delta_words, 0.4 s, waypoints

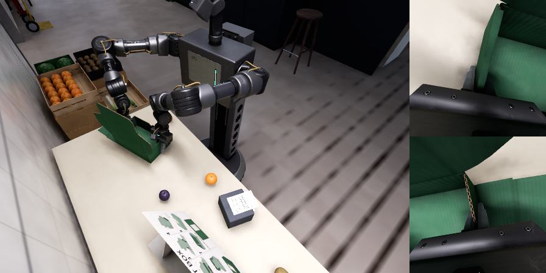R -460 903 797, -18 94 -29, -86 -1 50, 3. L -230 900 691, -15 96 -25, -85 0 53, 14. Base. Camera 921, 0 75 66, 100 -1 0

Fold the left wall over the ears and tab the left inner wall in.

R down 9 near 2 tipaway 0 open 1 L left 2 up 2 near 1 tipnear 1 cw 1 tipleft 1 open 12 B500500500
